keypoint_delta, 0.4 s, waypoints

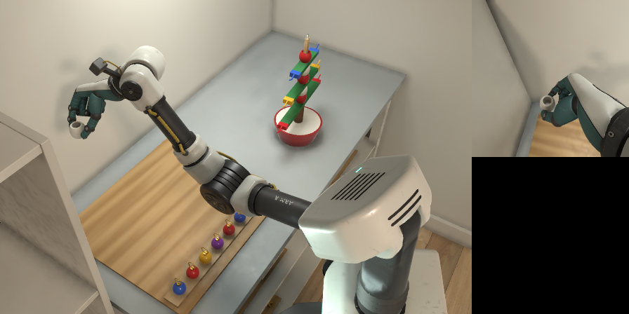R -357 716 821, -42 79 -45, -74 0 68, 19, tips 16 23 124, 16 68 126, 6 45 63, -10 43 56, -22 42 51. Base. Camera 1074, 0 70 71, 100 0 0

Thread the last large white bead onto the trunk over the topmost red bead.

R502444501491500508513500487t502517496i502482495m500500500r500500500l500500500 B500500500
